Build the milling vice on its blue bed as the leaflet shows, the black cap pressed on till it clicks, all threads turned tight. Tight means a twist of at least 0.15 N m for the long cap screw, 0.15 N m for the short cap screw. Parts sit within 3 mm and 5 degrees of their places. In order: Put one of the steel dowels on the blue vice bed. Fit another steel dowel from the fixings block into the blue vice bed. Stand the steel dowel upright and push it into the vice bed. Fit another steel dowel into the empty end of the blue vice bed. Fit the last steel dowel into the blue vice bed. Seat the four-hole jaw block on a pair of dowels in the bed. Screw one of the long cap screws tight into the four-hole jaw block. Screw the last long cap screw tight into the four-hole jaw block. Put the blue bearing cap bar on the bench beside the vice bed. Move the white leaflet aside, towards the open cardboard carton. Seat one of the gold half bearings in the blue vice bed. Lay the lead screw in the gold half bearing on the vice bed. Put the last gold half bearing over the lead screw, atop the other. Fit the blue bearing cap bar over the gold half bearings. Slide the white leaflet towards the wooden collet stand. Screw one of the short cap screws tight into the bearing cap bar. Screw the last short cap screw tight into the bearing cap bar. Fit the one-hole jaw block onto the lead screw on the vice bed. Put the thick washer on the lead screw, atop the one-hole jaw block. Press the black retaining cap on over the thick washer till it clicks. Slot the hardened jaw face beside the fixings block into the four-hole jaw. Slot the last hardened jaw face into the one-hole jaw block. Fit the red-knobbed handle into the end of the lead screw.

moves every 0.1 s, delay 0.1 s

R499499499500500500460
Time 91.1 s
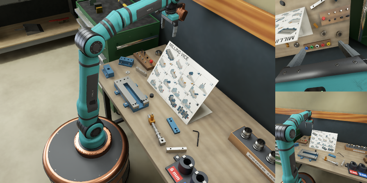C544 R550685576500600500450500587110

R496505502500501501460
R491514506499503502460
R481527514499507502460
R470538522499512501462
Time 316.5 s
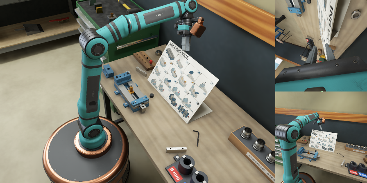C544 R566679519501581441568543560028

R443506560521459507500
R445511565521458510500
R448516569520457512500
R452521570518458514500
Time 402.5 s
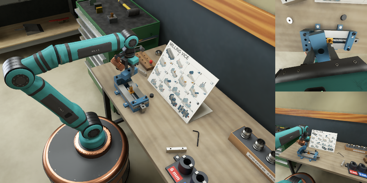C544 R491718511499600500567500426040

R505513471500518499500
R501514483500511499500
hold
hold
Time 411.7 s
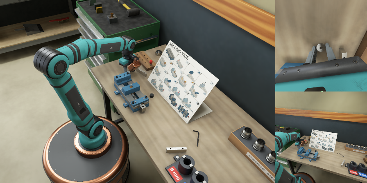C544 R486754559500600500571500571029

hold
hold
R500490500
R500478499
R500461495
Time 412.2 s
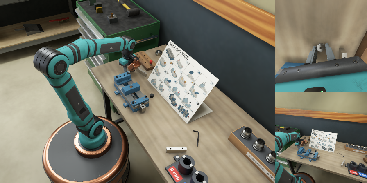C544 R486753559500600500571500571029

R501448489
R502441477
R504441464
R506449450
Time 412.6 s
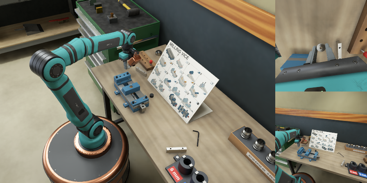C544 R486739556500600500571500571029

R507459439
R508471431
R508479427
R508487428
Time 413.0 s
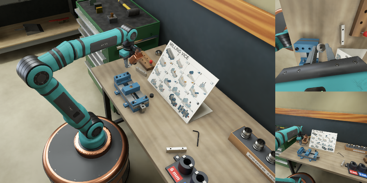C544 R489724538500600501571500571029

R508493430
R508500434
R507506439
R505512452
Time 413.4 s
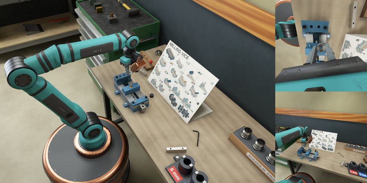C544 R491721514500600501571500571029

R503517469
R502516484
hold
R501504497
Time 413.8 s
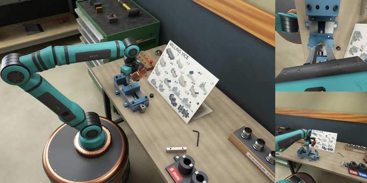C544 R492726502500600500571500571029

R500501499
hold
hold
R500503500
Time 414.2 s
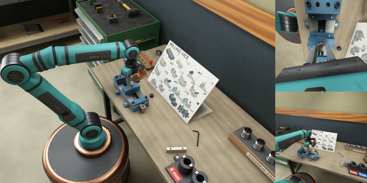C544 R493726501500600500571500571029

R500507499
R500509499
R500508499
R500505500
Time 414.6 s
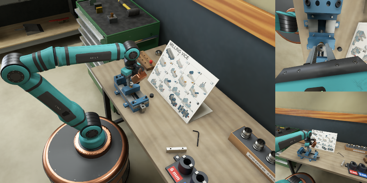C544 R493729501500600500571500571029

hold
R500501500
hold
hold
hold
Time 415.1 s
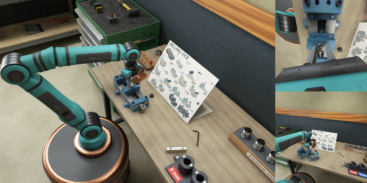C544 R493730501500600500571500571029

R500505500
R500510500
R500512500
R499509499
hold
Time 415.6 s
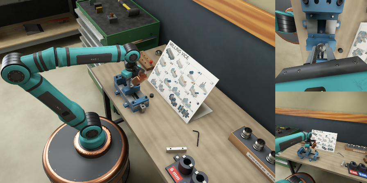C544 R493732501500600500571500571029

hold
R500501500
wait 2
R500500500500500500512
hold
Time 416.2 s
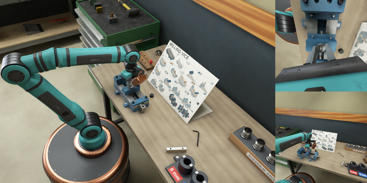C544 R493733501500600500571500571029

hold
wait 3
R502492498
R508486496
R524484492500503500500
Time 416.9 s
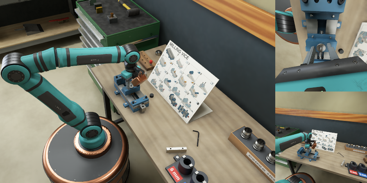C544 R493733501500600500571500571041

R542488490500507500500
R560498492500514500500
R571508497500519500500
R565523505500519500500
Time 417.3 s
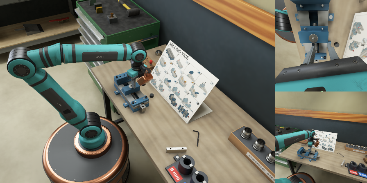C544 R504729499500600500575500566041

R551535510500515500495
R531538510
R514535507
R504522504
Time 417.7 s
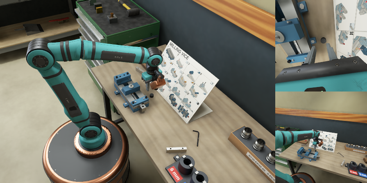C544 R523739501499600500586501551036

R500511502
hold
hold
hold
